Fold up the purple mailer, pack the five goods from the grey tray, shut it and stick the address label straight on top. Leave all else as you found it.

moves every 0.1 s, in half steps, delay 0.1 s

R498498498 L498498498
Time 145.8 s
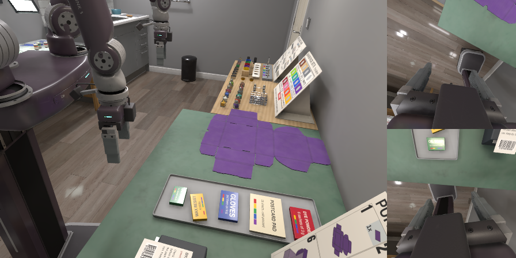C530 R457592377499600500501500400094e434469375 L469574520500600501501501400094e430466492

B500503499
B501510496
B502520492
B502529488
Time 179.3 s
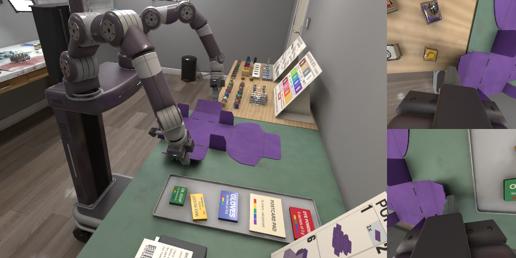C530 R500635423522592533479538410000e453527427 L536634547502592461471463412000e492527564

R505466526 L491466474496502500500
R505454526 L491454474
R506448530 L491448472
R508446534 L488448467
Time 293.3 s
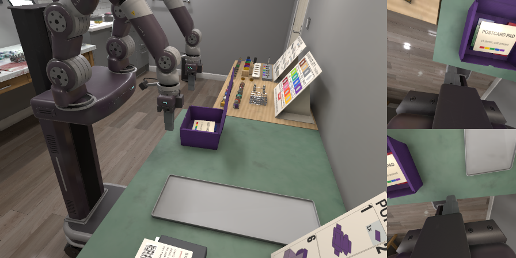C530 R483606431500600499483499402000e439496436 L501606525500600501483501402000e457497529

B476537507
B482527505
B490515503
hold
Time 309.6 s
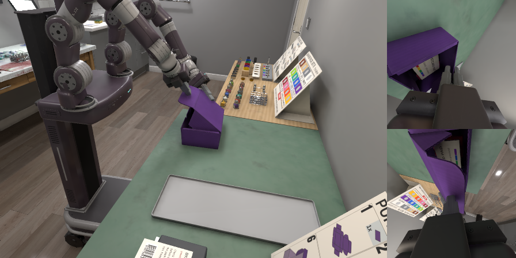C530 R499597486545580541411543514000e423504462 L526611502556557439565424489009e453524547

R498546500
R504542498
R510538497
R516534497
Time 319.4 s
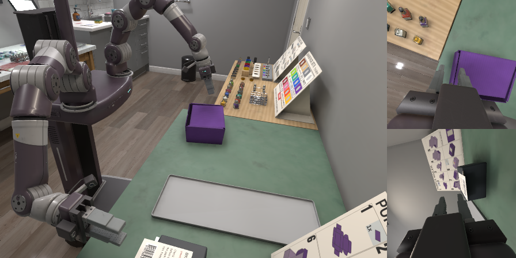C530 R471615330596505471496600503030e407559391 L527608523534594498494500400036e454513542

R498494504
hold
hold
hold
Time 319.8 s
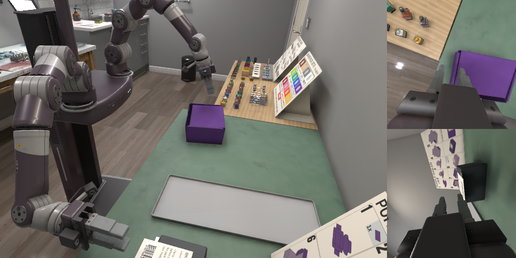C530 R472616330596503474497600501030e408562390 L527608523534594498494500400036e454513542

R506516498
R512534497
R514536497
R512526497
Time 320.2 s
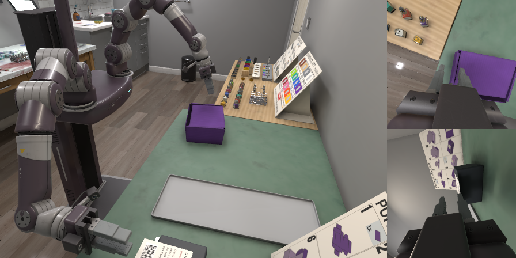C530 R474620329596503474497600501030e409566389 L527608523534594498494500400036e454513542

R516514497
R520504497
R518500497
R514498497
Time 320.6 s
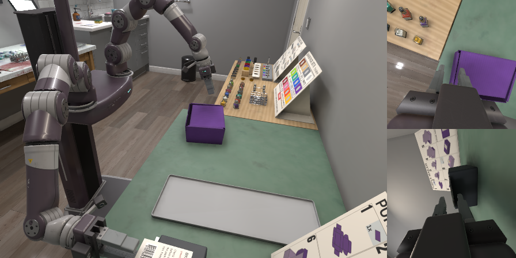C530 R478624328596503474497600501030e411571389 L527608523534594498494500400036e454513542

hold
hold
R498496502500500500470
hold
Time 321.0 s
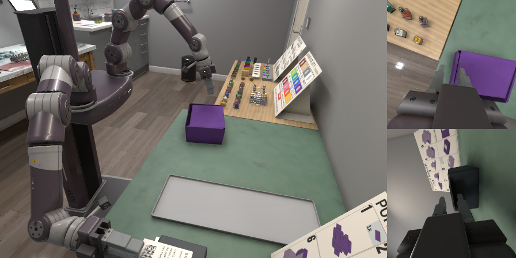C530 R480624328596503474497600501030e412572389 L527608523534594498494500400036e454513542

hold
hold
hold
hold
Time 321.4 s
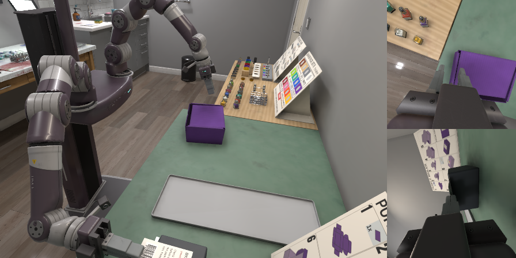C530 R480624328596503474497600501000e412572389 L527608523534594498494500400036e454513542

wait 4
R494494504
R486492507
R476486509
R475472511
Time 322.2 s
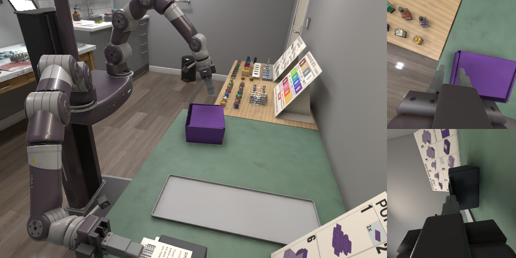C530 R479624328596503474497600501000e412571389 L527608523534594498494500400036e454513542

R485444523500498502500
R500422538500496502500
R513438567500496502500
R523468593500494502500
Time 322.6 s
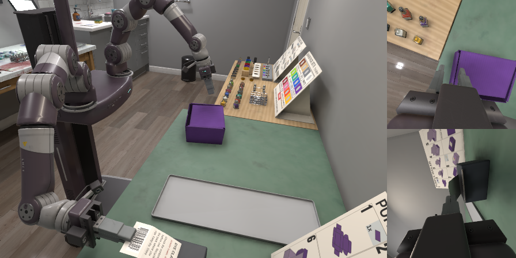C530 R476611335597504474496600501000e410554394 L527608523534594498494500400036e454513542

R527486605
R532496609500494500500
R532498609500494502500
R530498609500494502500
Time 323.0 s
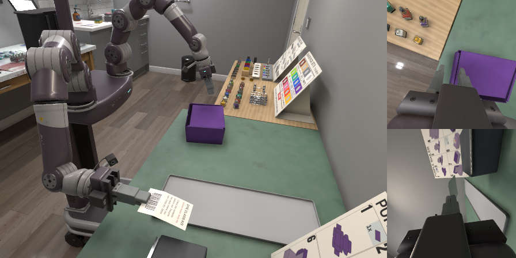C530 R481609354597506477495600501000e414546401 L527608523534594498494500400036e454513542

R530498611500494500500
R530498611500494500500
R530498609500494502500
R528498609502494502500
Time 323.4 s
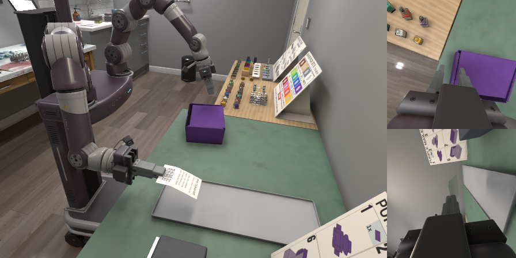C530 R488609381598507480493600501000e422539412 L527608523534594498494500400036e454513542

R528498611500494500500
R530498611500494500500
R530498609500494502500
R530498609500494502500
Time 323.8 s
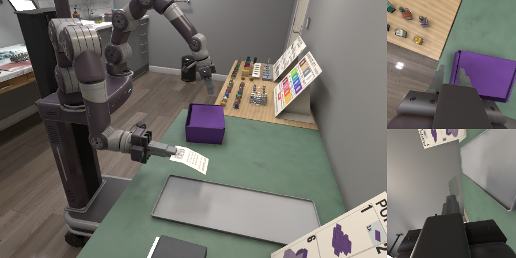C530 R494609402598509483491600501000e429537421 L527608523534594498494500400036e454513542

R528498609
R528498609500494500500
R528498609502494502500
R528498607502494502500e528494587
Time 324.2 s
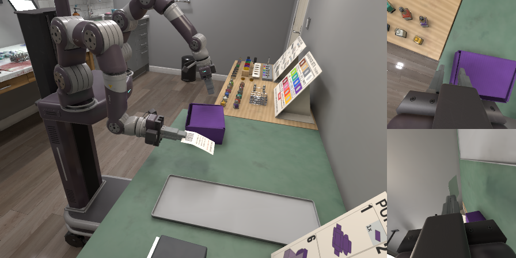C530 R500609425598510486490599501000e438535436 L527608523534594498494500400036e454513542

R528498607e523496589
R526498607500496500500e519496591
R524498609500494502500
R522500609
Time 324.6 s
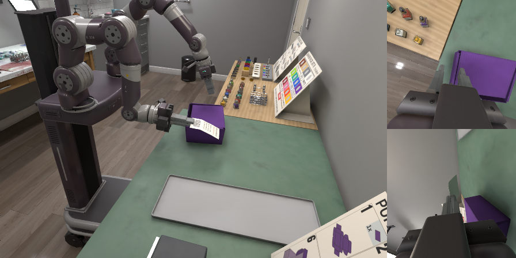C530 R506609449599512488489599501000e444534456 L527608523534594498494500400036e454514542

R518502609502496502500
R512506610502494502500
R508508610500494502500
R505506602500496502500
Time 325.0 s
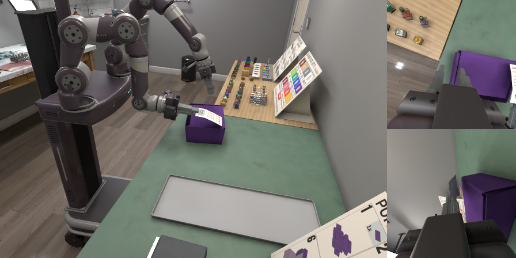C530 R511611476599513492487599501000e443535480 L527608523534594498494500400036e454514542

R501504562
R499500520
hold
R498498498500498500500
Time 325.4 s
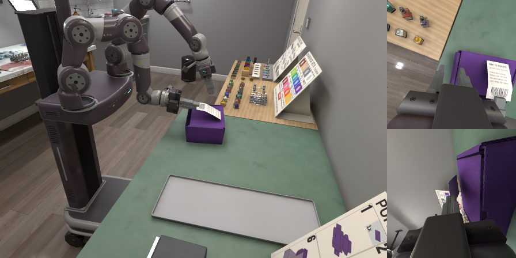C530 R511612488599514493486599501000e442536486 L527608523534594498494500400036e454514542

R498498498
hold
hold
hold
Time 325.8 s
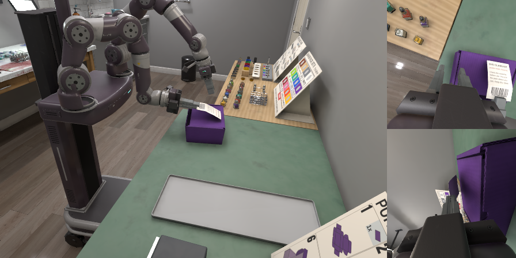C530 R511612487599514494486599501000e442536485 L527608523534594498494500400036e454514542

R498498498
R498500496
hold
hold
hold
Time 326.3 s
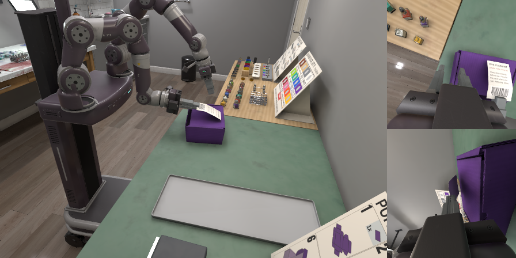C530 R511612487599514494486599501000e442536485 L527608523534594498494500400036e454514542

R500512498
R500528496 L500500494
R496532496 L506504460
R492530498 L512508421
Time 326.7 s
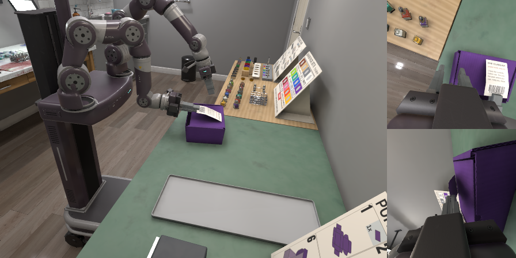C530 R511616486599514494486599501000e444539485 L528608522534594498494500400036e454514541

R492526498 L513510405
R492520500 L513510403
R494512500 L515510403500502500500
L515514407
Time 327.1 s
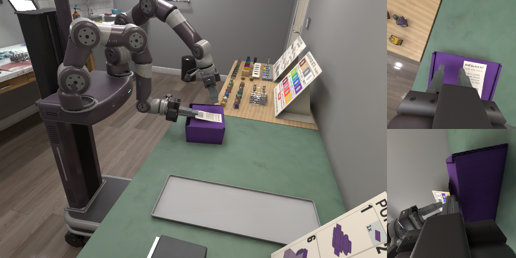C530 R510621486599514494486599501000e446545487 L531611501534594498494500400036e458520531

R498500500 L512532419
L509550437
L504540466
L499522490
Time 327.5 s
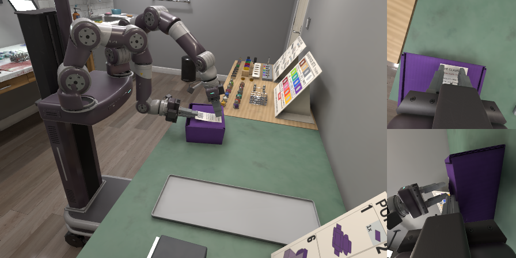C530 R510622486599514494486599501000e446545487 L534619485534594499494501400036e464531521

L498512500
L498510502
L498512502
L498514500
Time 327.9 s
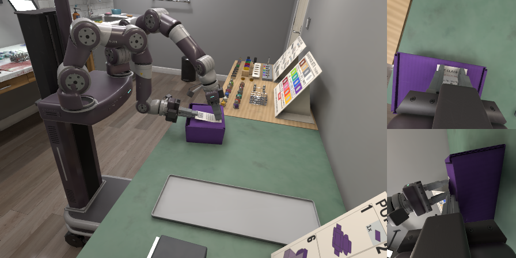C530 R510622486599514494486599501000e446545487 L534621485534594498493500400036e465533519

L498516500
hold
hold
hold
hold
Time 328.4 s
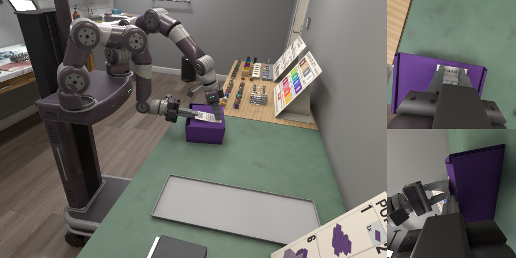C530 R510622486599514494486599501000e446546487 L534621485535594498493500400036e465533519

R500496500500500500514
R498494500500500500509
R488498501
R478498501
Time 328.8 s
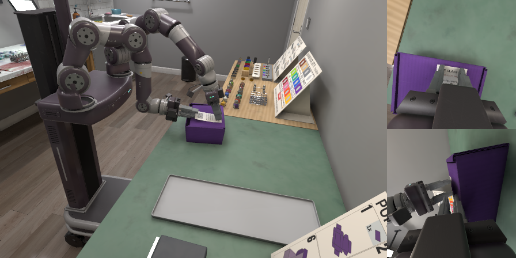C530 R510621486599514494486599501008e446545487 L534621485535594498493500400036e465533519

R472494501
R472494495 L498512500
R478490461 L498498500
R484484425 L492484500
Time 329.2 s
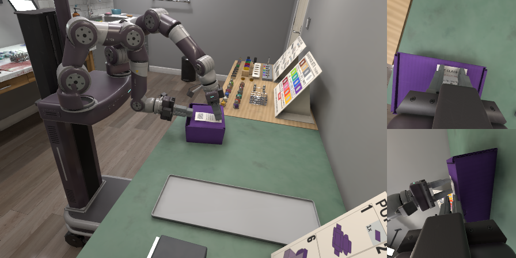C530 R504620485599514494486599501009e444543488 L534621485535594498493500400036e465533519

R487478407 L462482502
R491476404 L434490505
R497470408 L448502507
R505468410498502498531 L480510503
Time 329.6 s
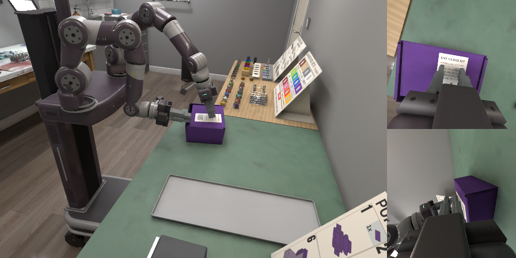C530 R502614462599514494486599501009e445537466 L525619485535594498493500400036e459527520

R513468409 L498512502
R513468409500500500500 L500512502
R509466411 L498508502
R508466417 L496510502
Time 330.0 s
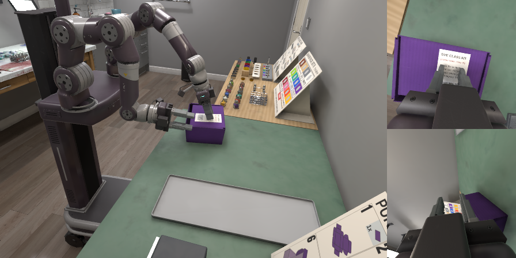C530 R505608445599514494486599501040e442533452 L525621485534594498493500400036e459528520

R503480450
R501494484
hold
L496508502
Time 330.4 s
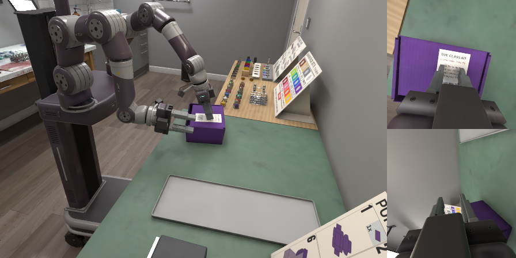C530 R506605435599514494486599501040e438529443 L525621485535594498493500400036e459528520

L496496502
L490484503
L462482504
L434492505
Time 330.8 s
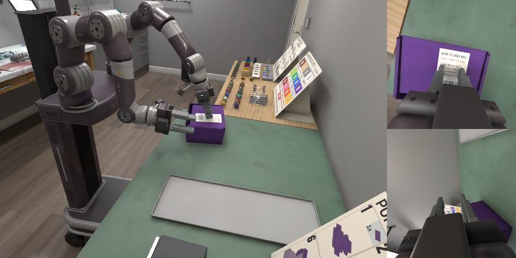C530 R506605435599514494486599501040e438529444 L523620485534594498493500400036e458527520

L450502505
L482510503
L498512502
L500510502
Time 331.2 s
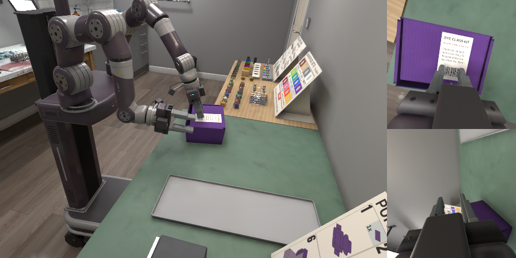C530 R506605435599514494486599501040e438529444 L515621486534594498493500400036e453523521

L498508502
L496510502
R498498502
hold
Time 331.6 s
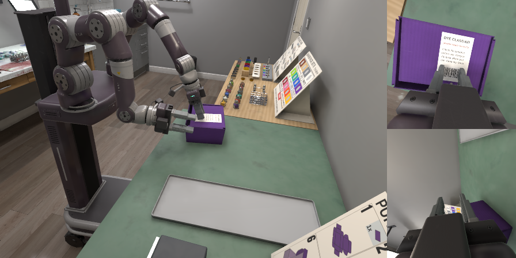C530 R506605436599514494486599501040e438529444 L515622486535594498493500400036e454524521

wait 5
R500498504
hold
hold
hold
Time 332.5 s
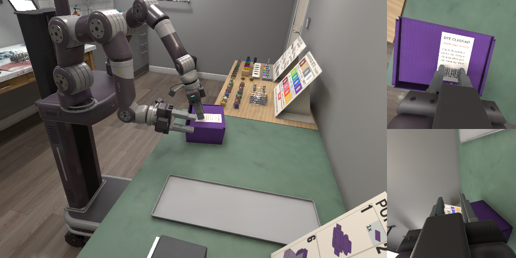C530 R506605436599514494486599501040e438529444 L515622486535594498493500400036e454524521

L496468506
L497430516
L498422542
L496440572
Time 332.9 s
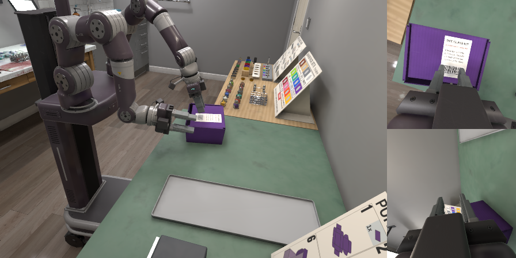C530 R507605436599514494486599501040e438529444 L515613488534594498493500400036e451520523

L495462590
L497476596
L497480598
L495480598
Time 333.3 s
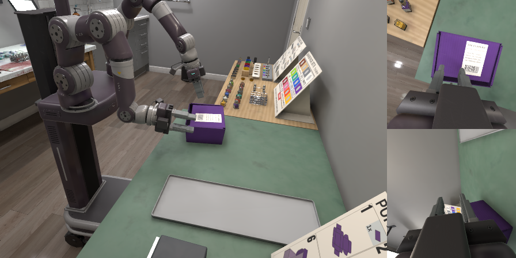C530 R506605436599514494486599501040e438529444 L514605508534594497493500400036e446511535

L495480600
L497482594
L497488558
hold
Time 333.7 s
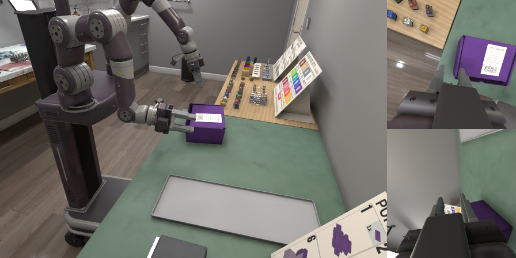C530 R506605436599514494486599501040e438529444 L514602528534594497493499400036e441507545

hold
hold
L498498502
hold
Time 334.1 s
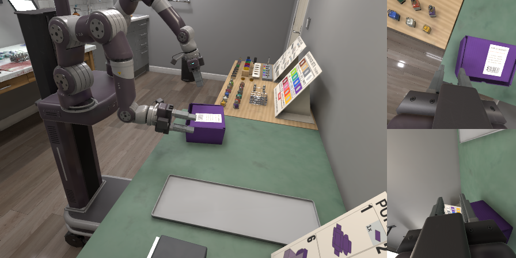C530 R506605436599514494486599501040e438529444 L514601529534594498493500400036e441506546

hold
hold
hold
hold
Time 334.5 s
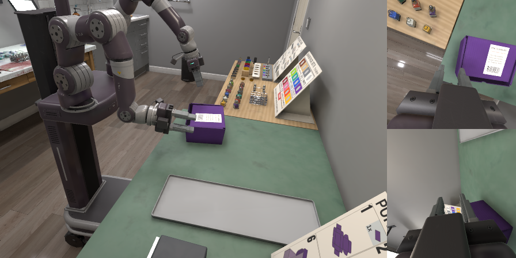C530 R506605436599514494486599501040e438529444 L513601529534594498493500400036e441506546

hold
hold
hold
hold
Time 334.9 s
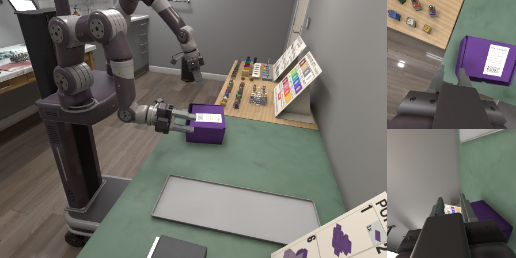C530 R506605436599514494486599501040e438529444 L513601529534594498493500400036e441506546

done
